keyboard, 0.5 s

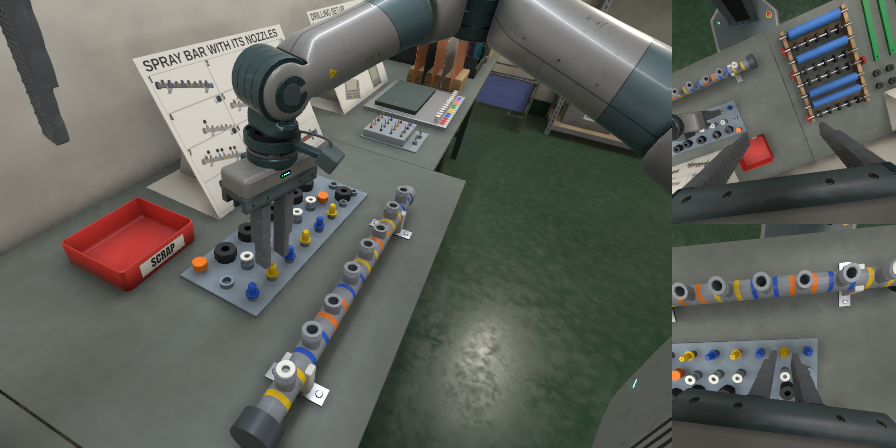R -57 407 436, 0 100 0, -63 0 -78, 26. L -258 151 238, 0 100 0, -63 0 -78, 128. Base. Camera 470, 6 61 79, 99 -10 0

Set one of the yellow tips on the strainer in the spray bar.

R> f21
